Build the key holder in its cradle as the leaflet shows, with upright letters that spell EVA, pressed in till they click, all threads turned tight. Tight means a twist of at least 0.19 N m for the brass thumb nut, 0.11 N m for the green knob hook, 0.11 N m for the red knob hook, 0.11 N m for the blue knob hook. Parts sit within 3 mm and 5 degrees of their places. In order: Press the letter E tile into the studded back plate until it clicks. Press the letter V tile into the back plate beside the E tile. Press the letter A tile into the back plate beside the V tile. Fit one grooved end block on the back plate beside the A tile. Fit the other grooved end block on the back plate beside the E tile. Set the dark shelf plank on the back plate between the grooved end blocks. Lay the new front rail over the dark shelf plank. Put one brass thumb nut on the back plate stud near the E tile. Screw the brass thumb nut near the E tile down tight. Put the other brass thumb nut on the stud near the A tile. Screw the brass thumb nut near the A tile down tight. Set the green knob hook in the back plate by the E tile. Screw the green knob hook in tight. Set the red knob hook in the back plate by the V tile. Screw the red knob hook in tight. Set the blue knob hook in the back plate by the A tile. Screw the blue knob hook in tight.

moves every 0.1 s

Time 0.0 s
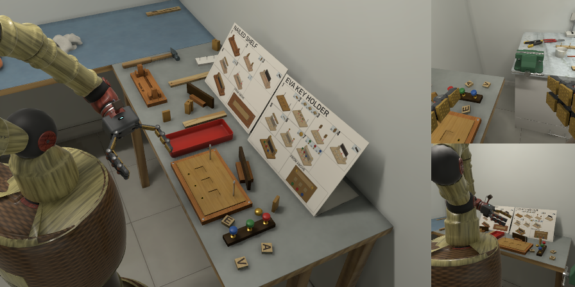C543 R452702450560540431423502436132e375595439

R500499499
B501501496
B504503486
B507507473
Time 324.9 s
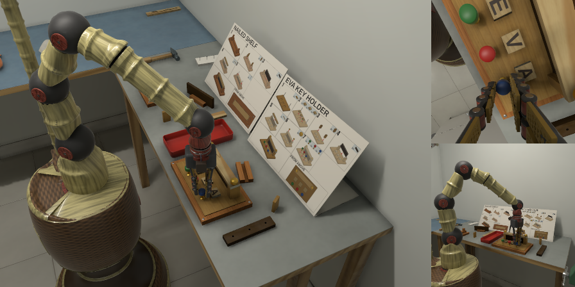C543 R486753470500600500600500494023e402627497

R499499500500544500500
R499499500500530500500
R499499500500522500500
R499499500500520500500
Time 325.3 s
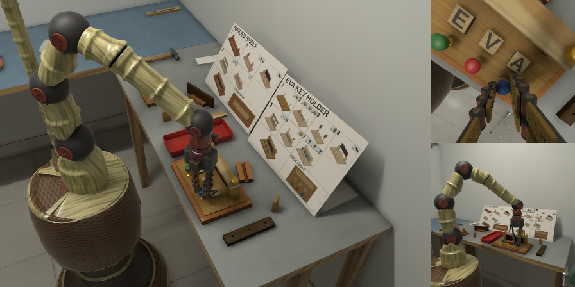C543 R486753470500600500589500455023e402627497

R499499500500520500500
R499499500500522500500
R499499500500536500500
R499499500500551500510
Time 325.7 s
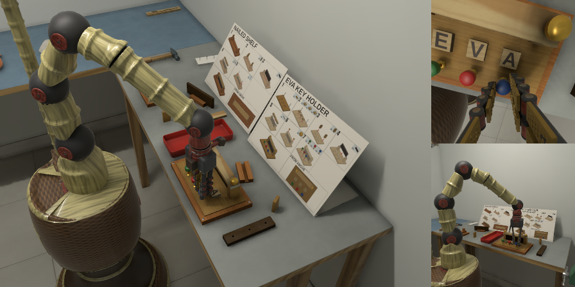C543 R486753470500600500558500419023e402627497

R499499500500558500500
R499499500500552500500
R499499500500512500500
R499499500500468500500
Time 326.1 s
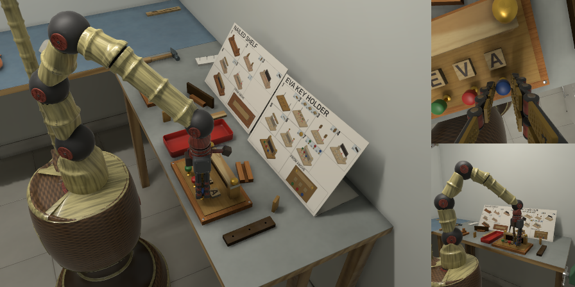C543 R486753470500600500521500402030e402627497

R499498500500444500500
R498498500500440500500
R498498501500440500500
R499498501500440500500
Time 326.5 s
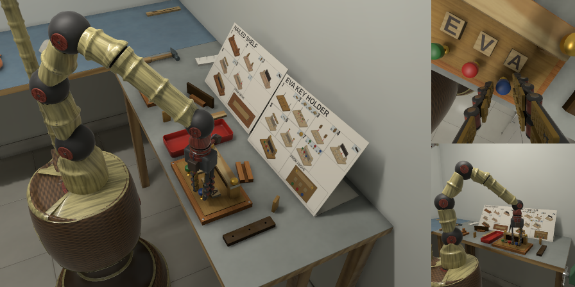C543 R486753470500600500582500443033e402627497

R499498500500439500500
R499499500500439500500
R499499500500440500500
R499498501500440500500
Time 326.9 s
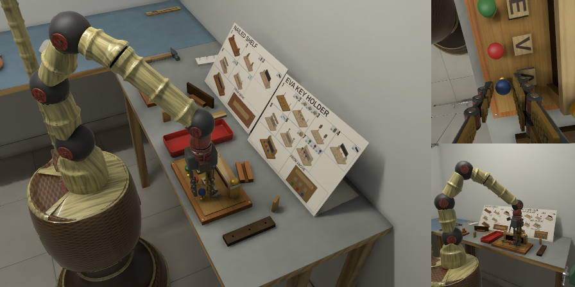C543 R486753469499600500593501537033e402627497

R499498501501440499500
R498498501501440500500
R498499500500440500500
R499499500500439500500
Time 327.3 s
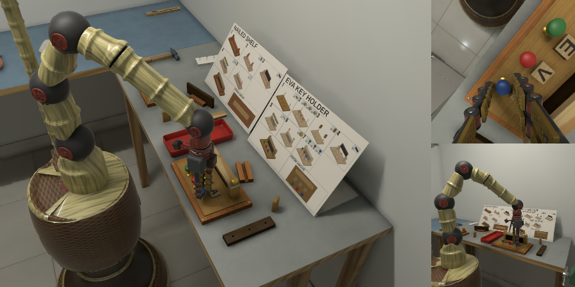C543 R486753470500600500541500591033e402627497

R499499500500439499500
R499498500500440499500
R498498500500440500500
R499498500500440500500
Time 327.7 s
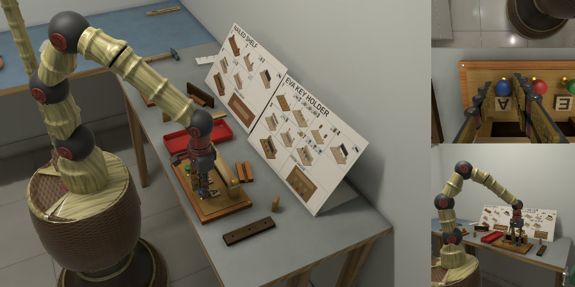C543 R486753469500600500447500585033e402627497

R499499501500440500500
R499498501500440499500
R499498501500439499500
R499498500500439500500
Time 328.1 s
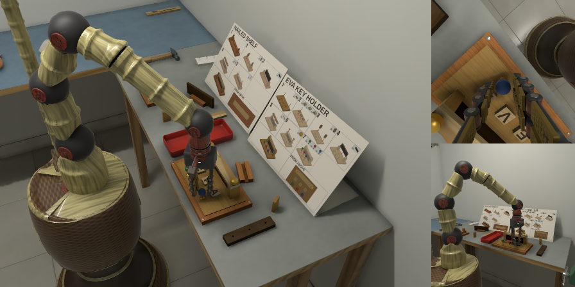C543 R486753470500600500401500513033e401627497

R499499500500440500500
R499499500500440500467
R498498500500440499500
R498498501500444499500
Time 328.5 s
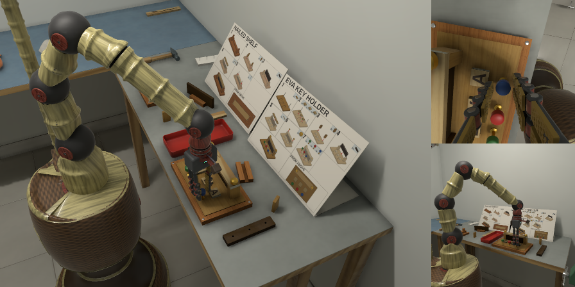C543 R486753469500600500419500441033e402627497

R498498501500464500500
R499499500500486500500
hold
R499498500500500500500
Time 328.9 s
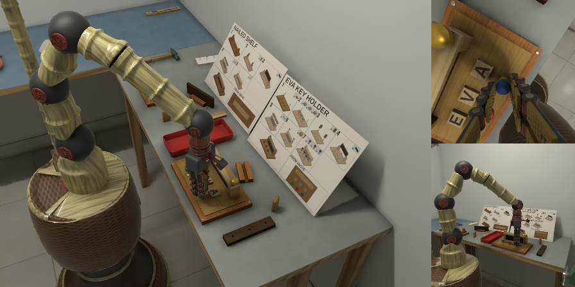C543 R486753470500600500442500418023e402627497

hold
hold
R499499500500524500500
R499499500500549500500
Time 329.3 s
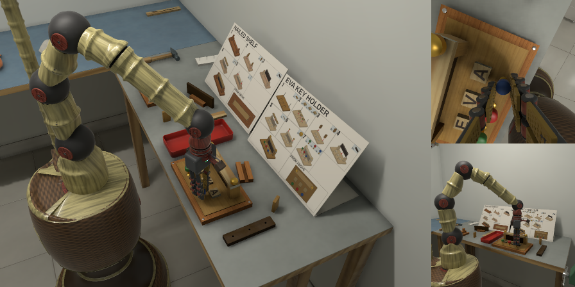C543 R486753470500600500425500433023e402627497

R499499500500560500500
R499499500500560500500
R499499500500560500500
R499499500500560500500
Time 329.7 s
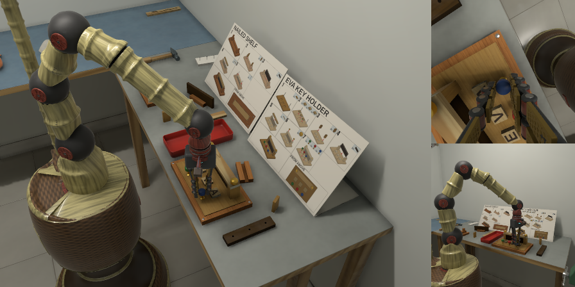C543 R486753470500600500401500514023e402627497

R499499500500560500500
R499499500500561501500
R498499500500561501500
R498499500500558500500
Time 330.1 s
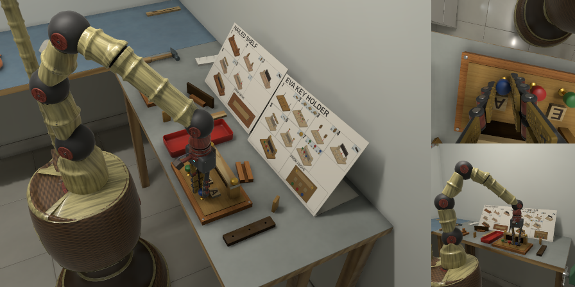C543 R486753470500600500447500585023e402627497

R498499500500544500500
R498499500500529501500
R498499500500521501500
R498499501500520500500
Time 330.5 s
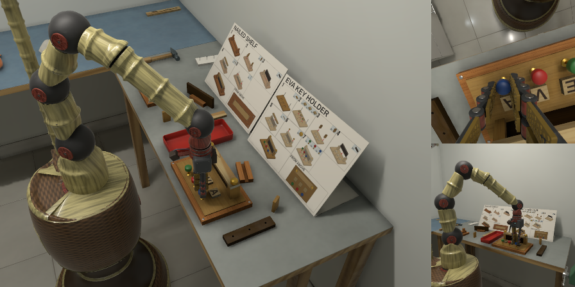C543 R486753470500600500485500599023e402627497

R498499501500520500500
R498499501500523500500
R499499500500536500500
R499499501500551500500
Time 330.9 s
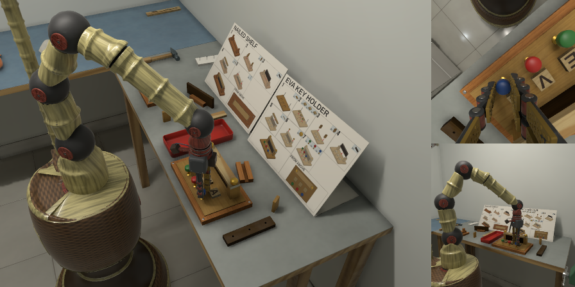C543 R486753469500600500532500595023e402627497

R499499501500558500500
R499499501500560500500
R499499501500561500500
R499498501500500500500
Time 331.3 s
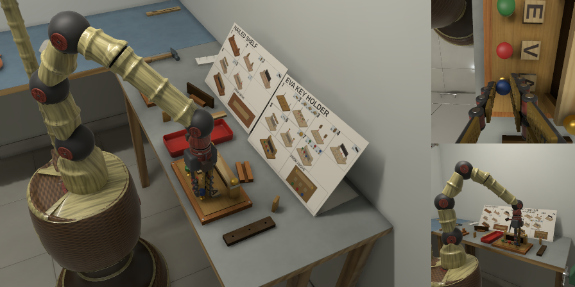C543 R486753470500600500590500543023e402627497

hold
hold
hold
hold
R499499500500501500500
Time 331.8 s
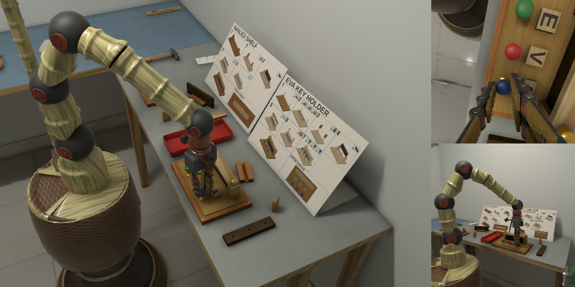C543 R486753470500600500576500565023e402627497

R499499500500507499500
R500499500500514499500
R500499500500517499500
R500499500501518499500
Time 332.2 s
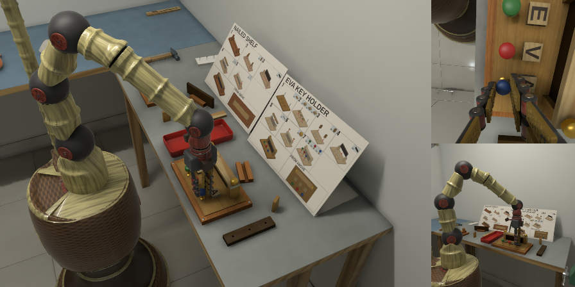C543 R486753470500600500587500550023e402627497

R500499500500518500500
R500499500500517500500
R500499500500511499500
hold
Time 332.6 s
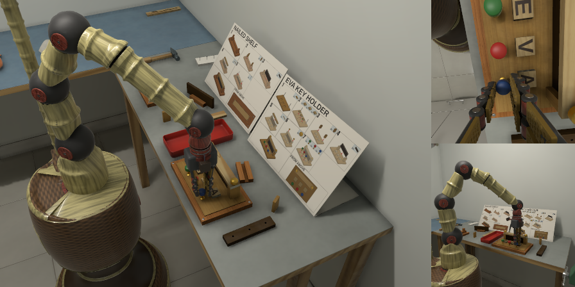C543 R486753470500600500594500533023e402627497

R500499500500502499500
hold
R499499500500500500500
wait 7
R499498500500500500515
hold
hold
hold
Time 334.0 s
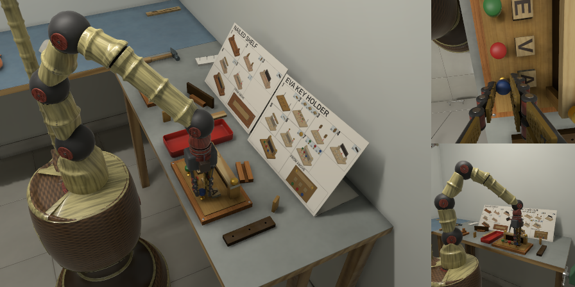C543 R486753470500600500594500533023e402627497

hold
hold
hold
hold
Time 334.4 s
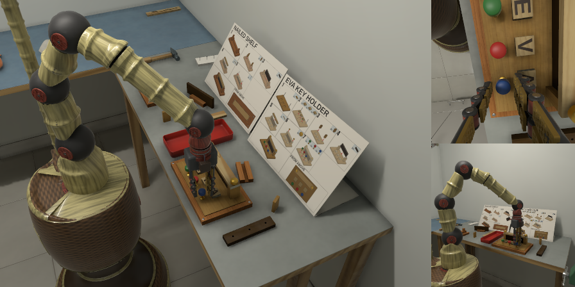C543 R486753469500600500594500533036e402627497

hold
hold
R499487500500500499540
R500472500500500499540
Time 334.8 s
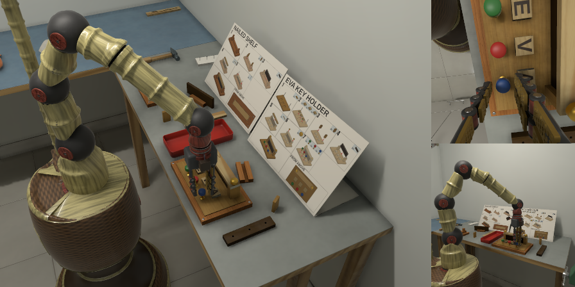C543 R487750469500600500594500533038e401626498

R499453500500500499540
R498441501500500499540
R499435501499500497540
R499438500498500495540
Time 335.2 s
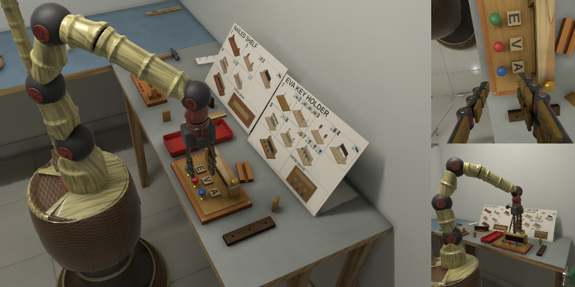C543 R487726469504600499594496533051e391623501

R499453500497500491540
R500471500497500489540
R499486500498500493537
hold
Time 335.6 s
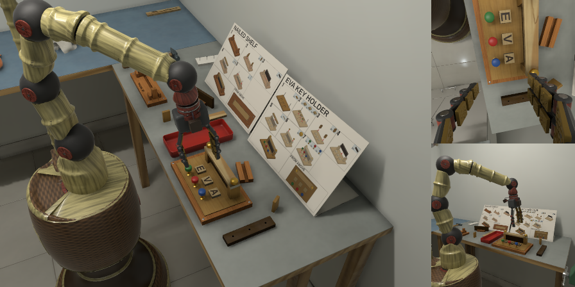C543 R487715469515599495593487533086e379621505

hold
hold
R499498500
hold
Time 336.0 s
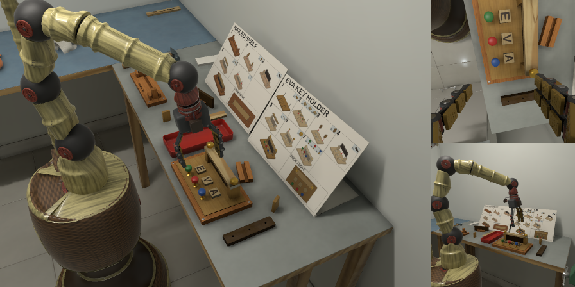C543 R487715469515599495593487533101e379621505

hold
hold
R499499500
hold
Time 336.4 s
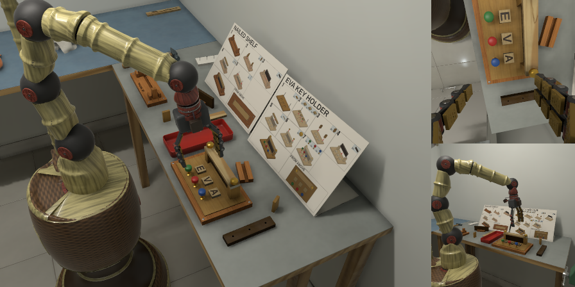C543 R487715469515599495593487533101e379621505

hold
hold
hold
hold
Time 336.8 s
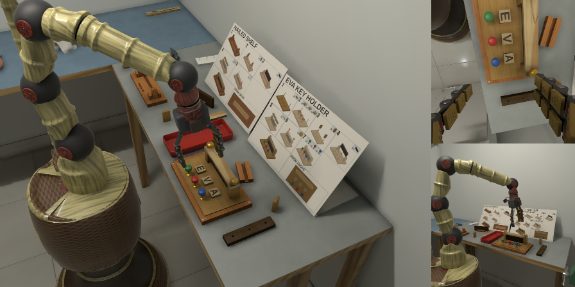C543 R487715469515599495593487533101e379621505

done
